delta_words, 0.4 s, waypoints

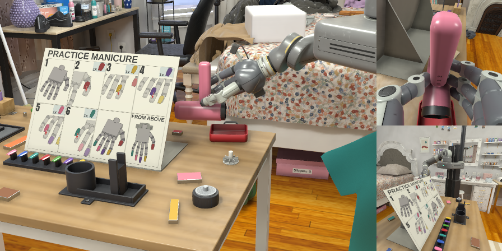R 50 439 1396, -85 50 14, 16 0 99, 25, tips 0 -26 174, 30 23 177, 0 22 177, -30 32 179. Base. Camera 558, -1 35 94, 100 2 0

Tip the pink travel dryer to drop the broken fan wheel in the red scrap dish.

R down 2 near 2 tipaway 0 close 15t500519493i500492498m500493498r500482495 B500500500
